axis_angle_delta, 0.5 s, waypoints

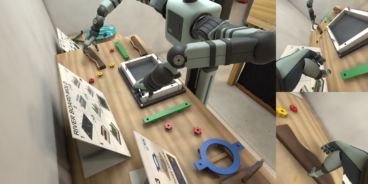R 548 -372 61, 1 0 -100, 98 22 1, 73, tips 13 -3 105, 18 82 105, 3 82 105, -10 83 102. L 427 288 168, 0 -1 -100, -35 94 -1, 26, tips 13 -20 105, 18 -58 106, 4 -58 106, -11 -59 102. Base. Camera 612 758 681, -23 -69 -69, -92 38 -7

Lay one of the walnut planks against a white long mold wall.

right position: 0.1 -0.2 -2.8; rotation: 0.49 -0.44 -0.75 0.3; gripper: 7.3; thumb: 0.0 0.0 0.0; index: 0.0 -0.1 0.0; middle: 0.0 -0.1 0.0; ring: 0.0 0.0 0.0
left position: 0.1 0.0 0.1; rotation: 0.46 0.21 -0.86 0.1; gripper: 2.5; thumb: 0.0 0.0 0.0; index: 0.0 0.0 0.0; middle: 0.0 0.0 0.0
base: 0.0 0.0 0.0
